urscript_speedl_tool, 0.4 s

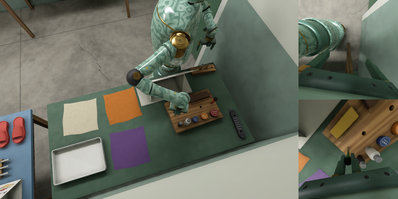R 180 1069 361, 0 100 0, 98 0 -21, 17. L 471 1153 965, 0 100 0, 100 0 5, 110. Base. Camera 2000, 0 92 39, 100 0 0

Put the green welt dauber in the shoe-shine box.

speedl(in_tool([-0.001, 0.001, 0.019, 0.00, 0.00, 0.00]), a=5) # right
rq_move(233) # right
speedl(in_tool([0.000, 0.000, 0.000, 0.00, 0.00, 0.00]), a=5) # left
rq_move(0) # left
set_base([0.000, 0.000, 0.000])
